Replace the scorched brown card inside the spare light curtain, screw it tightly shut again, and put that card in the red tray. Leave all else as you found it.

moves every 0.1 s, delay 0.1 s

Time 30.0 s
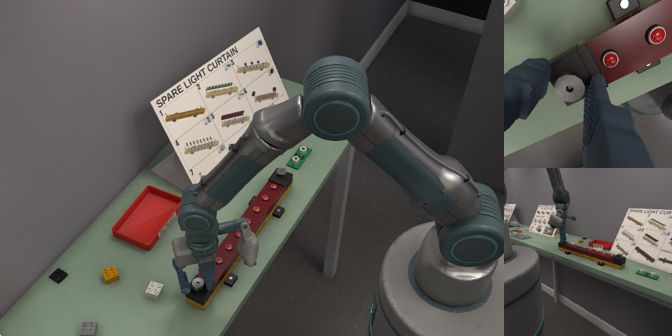C546 R471806457500600500599500516036e533668452

R500499492500558500500
R498499493500559500500
R497498495500559500500
R496498496500558501500
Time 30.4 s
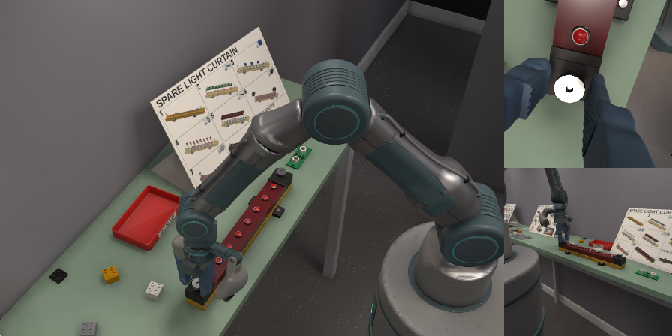C546 R470807453501600500577500437036e532669450

R494499497500558501500
R494499498500558501500
R493499499500559501500
R493498501500559501500
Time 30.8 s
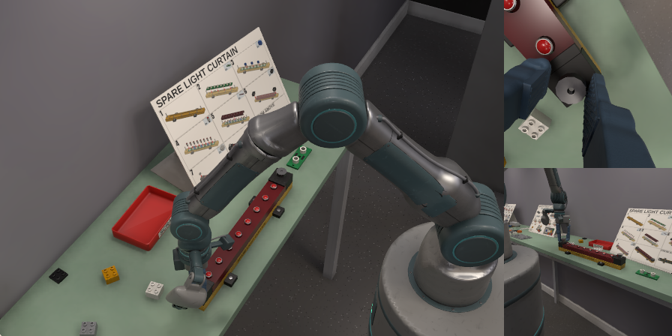C546 R468807452500600500504500400036e531670449

R494498503500558501500
R495499505500558500500
R495499505500558501500
R496499506500558501500
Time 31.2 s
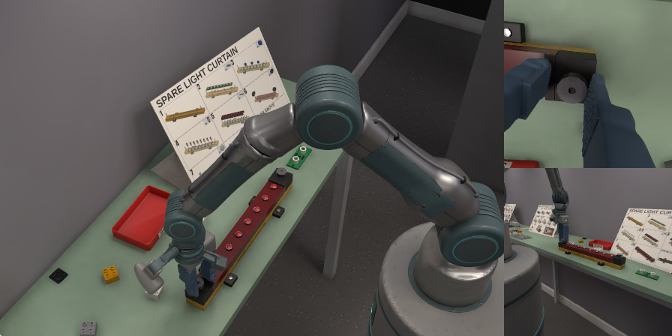C546 R465807453501600500428500431036e530671450

R499498507500558501500
R501498509500559500500
R502498509500559500500
R503499508501558500500
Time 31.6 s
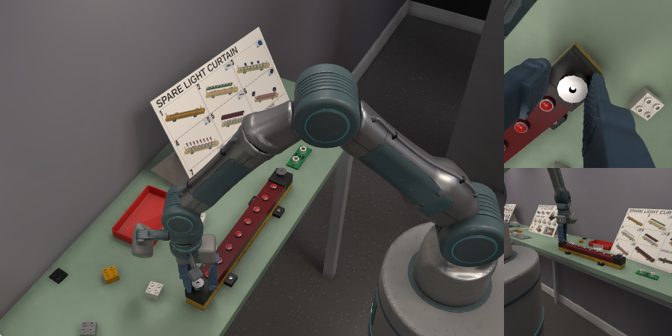C546 R464806456500600499400500508036e529672451

R504499507501558500500
R506499506501558500500
R507499506500558500500
R507498503500546501500
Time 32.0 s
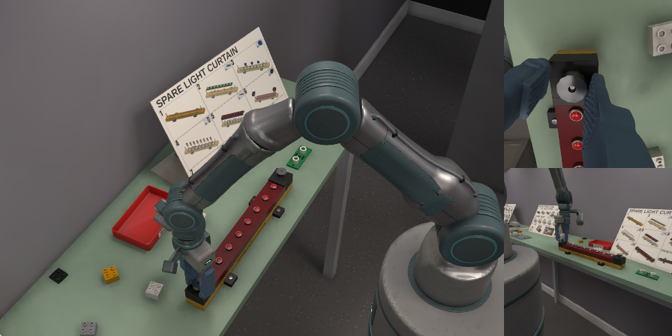C546 R465807459500600500440500580036e530671453

R505498500500524500500
R503498497501506500464
hold
hold
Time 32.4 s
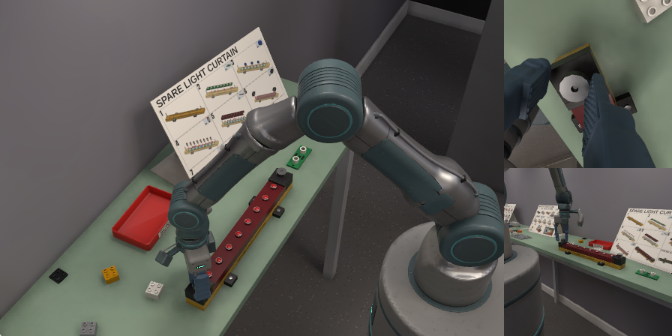C546 R466807459500600500468500595035e531671453

hold
hold
R501499500499500500500
R500499499499487500500
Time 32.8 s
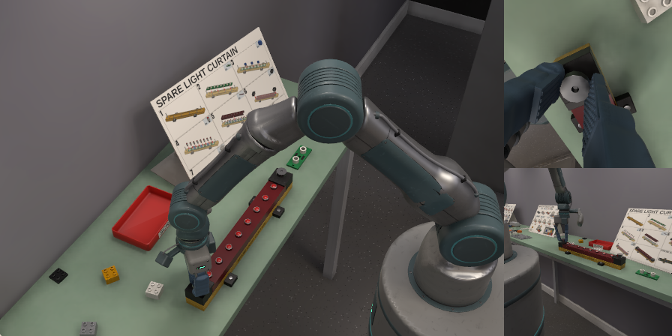C546 R466807459500600501467499595024e531670453

R498498498499465500500
R497498496499448499500
R497498495499442499500
R499498494499441499500
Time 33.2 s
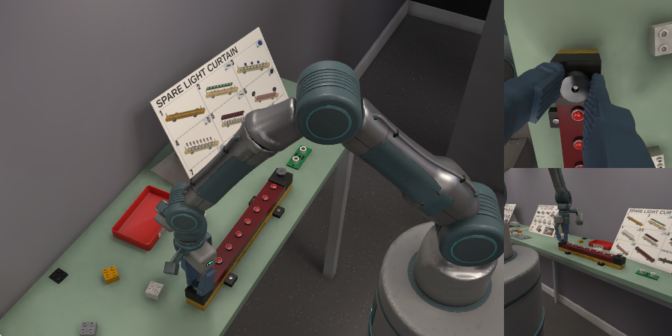C546 R465807458500600501424500565024e530671452

R500498493499441500500
R501498493499441499500
R503498493499441499500
R504498493499442499500
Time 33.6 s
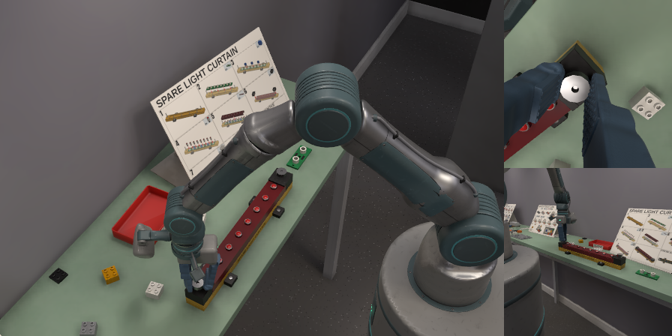C546 R464806456499600501403499476024e530671451

R506498494499442498500
R507498495499441498500
R508497496499441498500
R509497497500441498500
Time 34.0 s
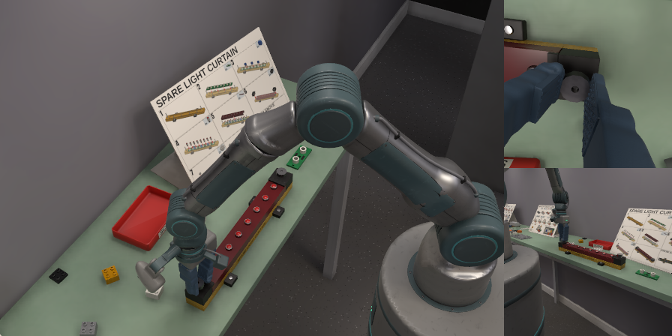C546 R465806454499600500445499417024e531670450

R510497499500442499500
R510497500500442499500
R510497502501441499500
R509497503501441499500
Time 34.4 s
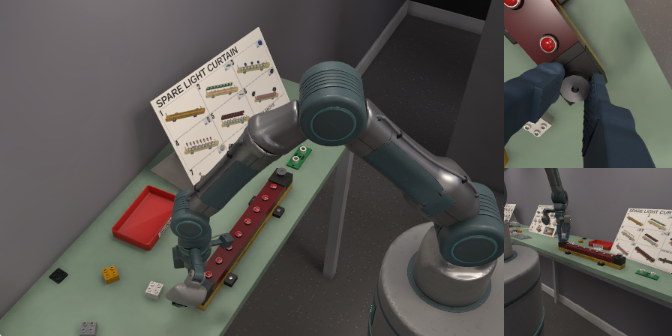C546 R468806453499600499526500403024e532669450

R509497504501442499500
R508497506501442499500
R506497507501441499500
R505497507501441499500
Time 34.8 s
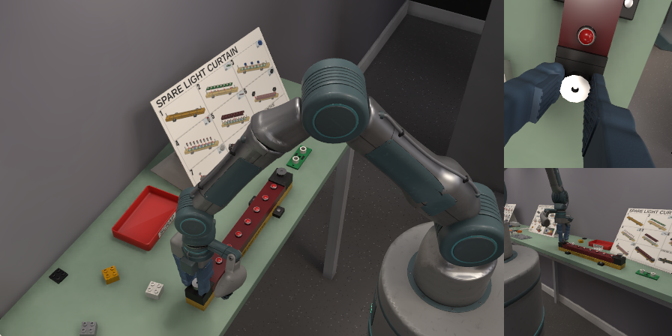C546 R470806455500600499594500465024e533668451

R503497508501441500500
R502496508501441500500
R500496507501442500500
R499496507501442500500
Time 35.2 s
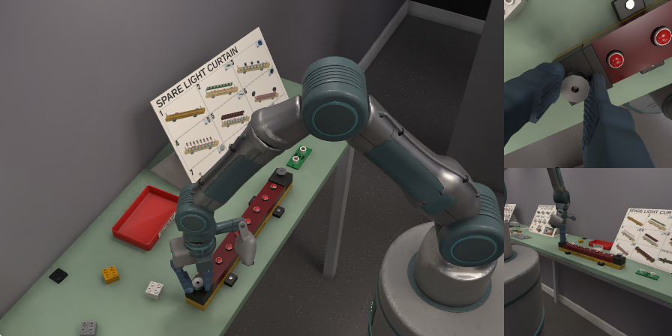C546 R470806457500600499593500537024e533668452

R498496506501441500500
R498496504500453501500
R499498502500477500500
R500499501500494500500
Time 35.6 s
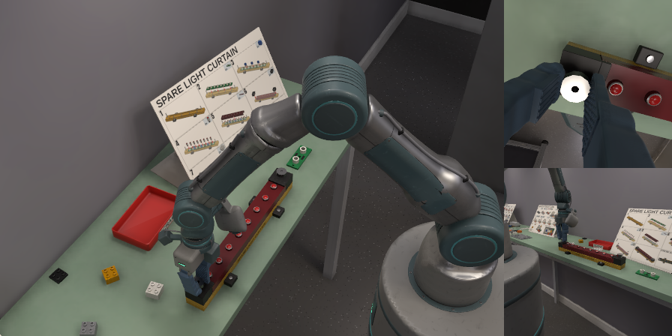C546 R469806459500600500545500589024e532669453

hold
hold
hold
R501490501
R501483503500503500500
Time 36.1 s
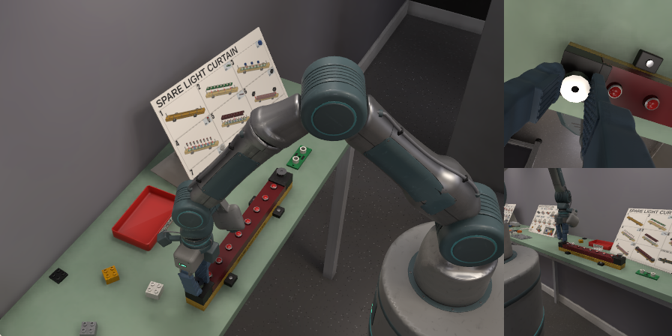C546 R469806459500600500544500590024e533669453

R499487510500515501500
R496498517500528500500
R494505522500536500500
R493506523500537500500
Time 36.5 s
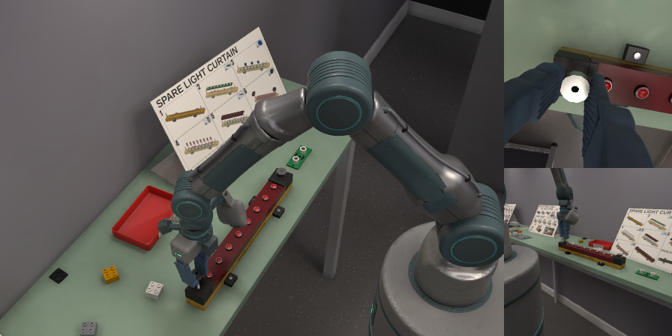C546 R467802463500600500566500575024e533669456

R494506523501537501500
R494507523501537500500
R494507523500537501500
R494506523500537501500
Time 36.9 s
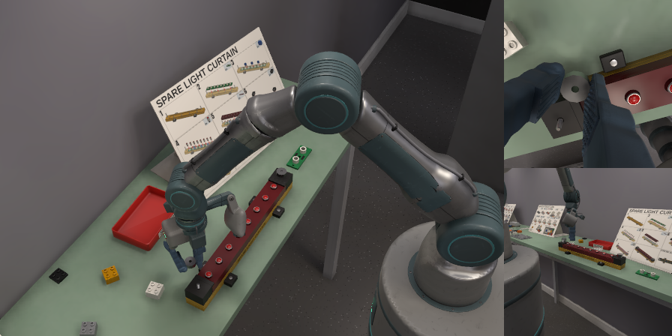C546 R464806473501600500595499530024e529673461

R494506523500538501500
R493506522500538500500
R494508521500537500500
R495510519501534500500
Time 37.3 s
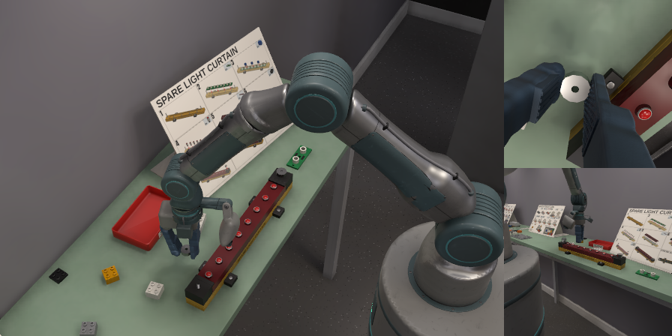C546 R461809481500600500598500482024e527676465

R497515513501522500500
R499518506
R501520502500501501500
R501518501500500501513
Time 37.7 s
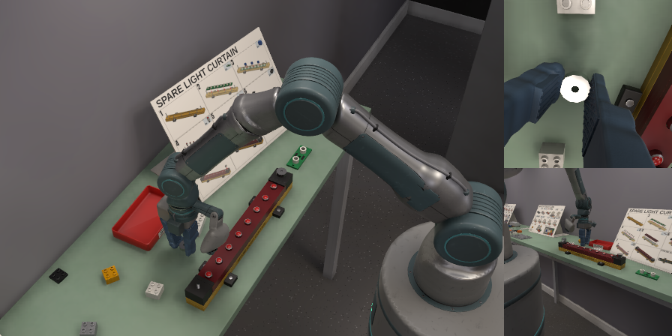C546 R459816487501600500587499451024e523683469

R501511500
R501503500
hold
hold
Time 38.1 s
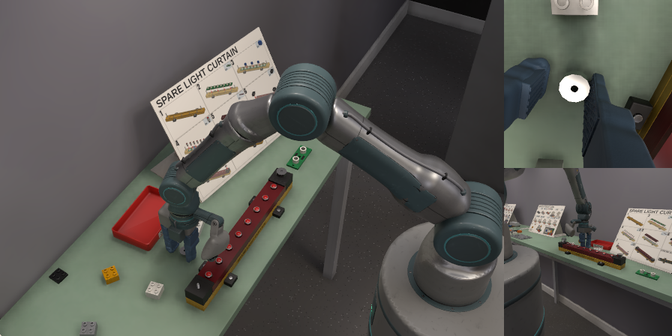C546 R460821487500600500587500451037e522684469

hold
R502493499
R504484498
R504471499
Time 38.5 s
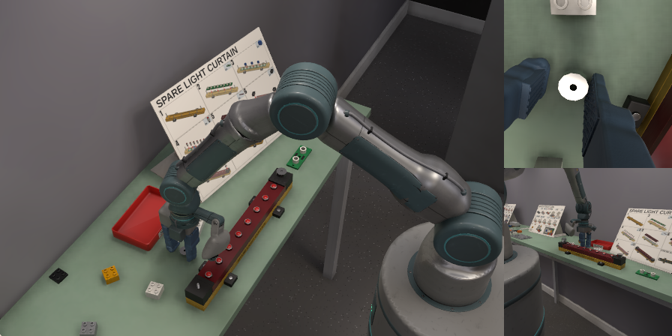C546 R460819487500600500587500451037e522684469

R502460499
R502453497
R505453492500500500523
R511468477
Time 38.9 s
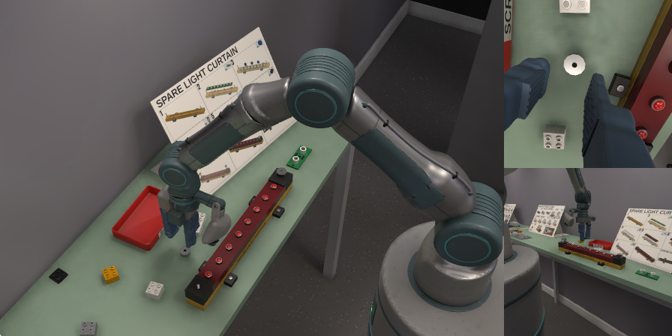C546 R461803486500600500587500451037e529675467

R516487461
R519502451
R519507450
R519508452
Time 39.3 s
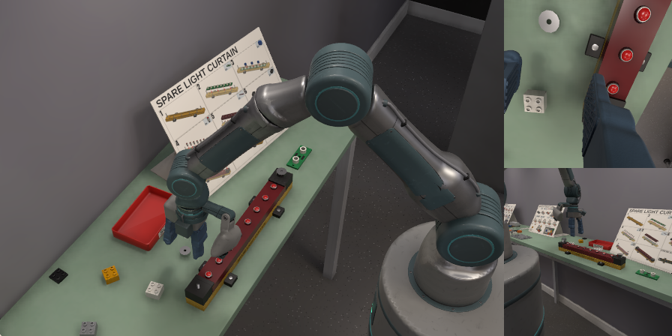C546 R467798470500600501587501451060e535667459

R518508457
R514511468
R509513481
R504509492
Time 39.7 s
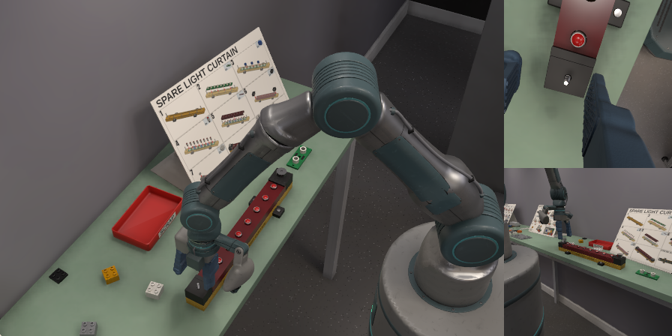C546 R473803454500600501587501451060e536665450

hold
hold
hold
hold
R501506501
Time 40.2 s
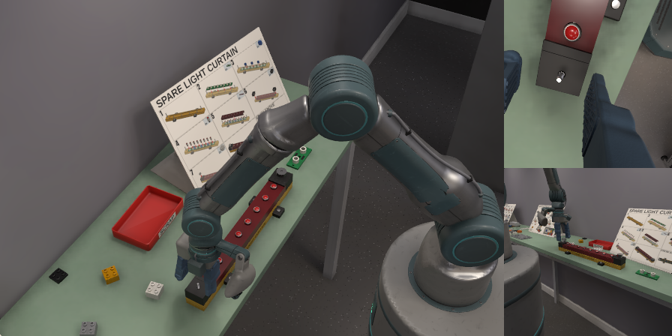C546 R473804453500600500587500451060e535666449

R501514501
R501518501
R501517500
R500513501
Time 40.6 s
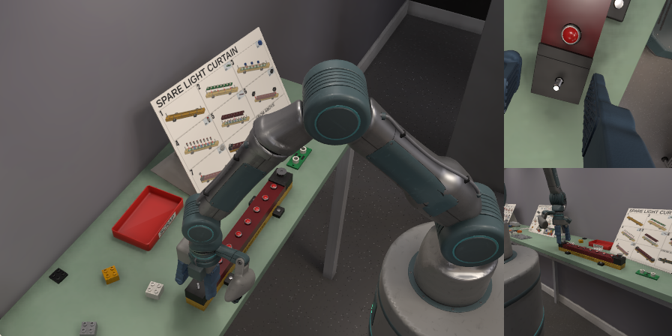C546 R473810453500600500587500451060e532669450

R498509502
hold
hold
hold
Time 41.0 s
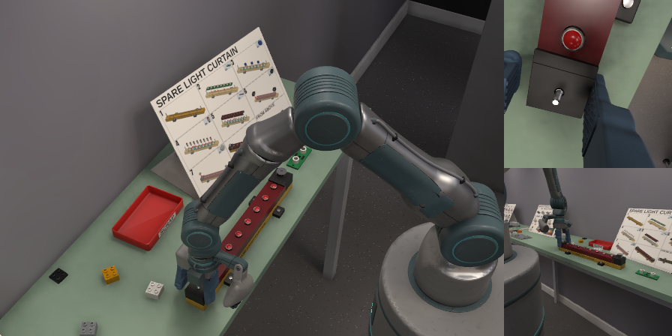C546 R472814453500600500587500451060e529672450

R501499500500500500460
R501499500500500500460
R501499501500500500460
R502498501500500500460
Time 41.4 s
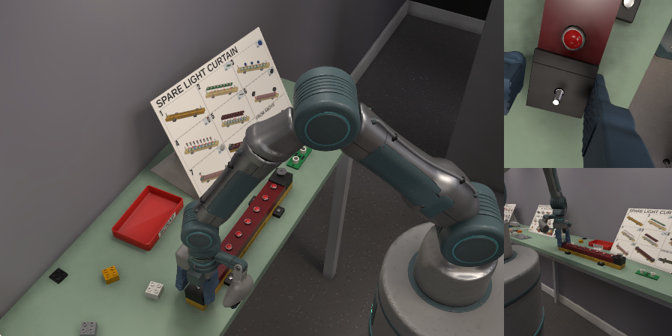C546 R472814453500600500587500451049e529672450

R502498501500500500490
R501498500500500500490
R501494500500500500490
R501487500
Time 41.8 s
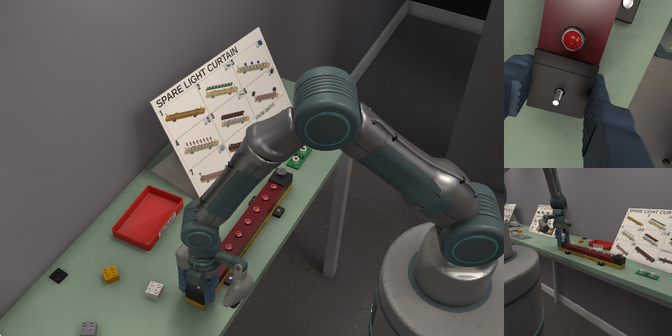C546 R472814453500600500587500451047e529672450

R502480501
R501477501
R501478500
R501480500
